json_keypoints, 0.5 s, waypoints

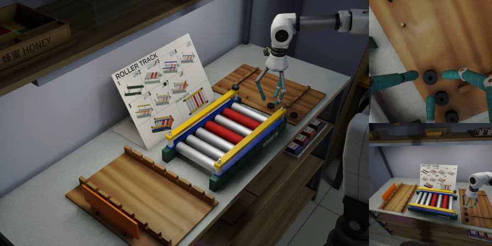R 506 -349 873, 0 1 -100, -84 -55 0, 45, tips 0 -30 199, 25 14 199, -25 15 199. Base. Camera -110 939 1815, 51 -61 -61, -77 -64 -1
{"arm": {"points": [506.0, -350.0, 992.8, 533.2, -331.4, 872.8, 478.4, -367.1, 872.7], "thumb": [0.0, -29.5, 199.5], "index": [25.2, 14.3, 199.3], "middle": [-24.8, 14.6, 199.4]}, "base": [0.0, 0.0, 0.000]}

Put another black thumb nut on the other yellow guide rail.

{"arm": {"points": [504.6, -348.6, 964.0, 532.5, -330.9, 844.1, 478.1, -367.3, 843.9], "thumb": [0.0, -29.4, 198.7], "index": [25.3, 14.5, 199.2], "middle": [-25.1, 14.7, 199.5]}}
